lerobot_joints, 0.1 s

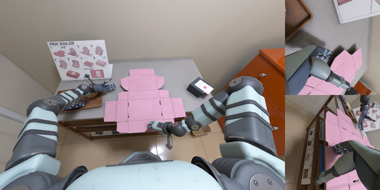R joints 95 35 21 132 -17 37 -98, 305 -102 803, -1 1 -100, 59 81 0, 81, tips 13 -11 103, 18 89 104, 3 90 105, -11 90 102. L joints 78 32 39 47 -34 -30 87, 662 188 887, 40 -91 11, -29 -1 96, 81, tips 13 11 103, 18 -89 104, 4 -90 105, -11 -90 102. Torso joints 772. Base. Head -4 56. Camera 126 -4 1493, 56 -4 -83, -7 -100 0
{"right_j1.pos": 95.0, "right_j2.pos": 35.2, "right_j3.pos": 21.0, "right_j4.pos": 131.7, "right_j5.pos": -17.0, "right_j6.pos": 37.1, "right_j7.pos": -97.6, "right_grip.pos": 100, "right_thumb_x.pos": 12.6, "right_thumb_y.pos": -10.6, "right_thumb_z.pos": 103.2, "right_index_x.pos": 17.6, "right_index_y.pos": 88.9, "right_index_z.pos": 103.9, "right_middle_x.pos": 3.3, "right_middle_y.pos": 89.6, "right_middle_z.pos": 105.0, "right_ring_x.pos": -10.5, "right_ring_y.pos": 89.9, "right_ring_z.pos": 102.2, "left_j1.pos": 78.4, "left_j2.pos": 32.0, "left_j3.pos": 38.6, "left_j4.pos": 47.3, "left_j5.pos": -34.0, "left_j6.pos": -30.2, "left_j7.pos": 86.9, "left_grip.pos": 100, "left_thumb_x.pos": 12.6, "left_thumb_y.pos": 10.8, "left_thumb_z.pos": 103.2, "left_index_x.pos": 17.7, "left_index_y.pos": -88.9, "left_index_z.pos": 104.2, "left_middle_x.pos": 3.6, "left_middle_y.pos": -89.5, "left_middle_z.pos": 105.1, "left_ring_x.pos": -10.5, "left_ring_y.pos": -90.1, "left_ring_z.pos": 102.1, "t1.pos": 772.1, "forward.pos": 0.0, "left.pos": 0.0, "turn_left.pos": 0.0, "pan.pos": -4.0, "tilt.pos": 55.9}

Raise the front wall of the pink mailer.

{"right_j1.pos": 95.0, "right_j2.pos": 35.1, "right_j3.pos": 21.0, "right_j4.pos": 131.7, "right_j5.pos": -16.8, "right_j6.pos": 37.1, "right_j7.pos": -97.3, "right_grip.pos": 100, "right_thumb_x.pos": 12.5, "right_thumb_y.pos": -10.3, "right_thumb_z.pos": 103.3, "right_index_x.pos": 17.8, "right_index_y.pos": 89.0, "right_index_z.pos": 104.3, "right_middle_x.pos": 3.0, "right_middle_y.pos": 88.8, "right_middle_z.pos": 105.2, "right_ring_x.pos": -10.6, "right_ring_y.pos": 89.9, "right_ring_z.pos": 102.2, "left_j1.pos": 75.9, "left_j2.pos": 31.2, "left_j3.pos": 43.2, "left_j4.pos": 44.5, "left_j5.pos": -30.9, "left_j6.pos": -32.4, "left_j7.pos": 93.8, "left_grip.pos": 100, "left_thumb_x.pos": 12.6, "left_thumb_y.pos": 10.3, "left_thumb_z.pos": 103.3, "left_index_x.pos": 17.6, "left_index_y.pos": -89.0, "left_index_z.pos": 104.1, "left_middle_x.pos": 3.4, "left_middle_y.pos": -89.6, "left_middle_z.pos": 105.9, "left_ring_x.pos": -10.5, "left_ring_y.pos": -90.1, "left_ring_z.pos": 102.1, "t1.pos": 772.1, "forward.pos": -0.1, "left.pos": 0.0, "turn_left.pos": 0.0, "pan.pos": -4.0, "tilt.pos": 55.9}
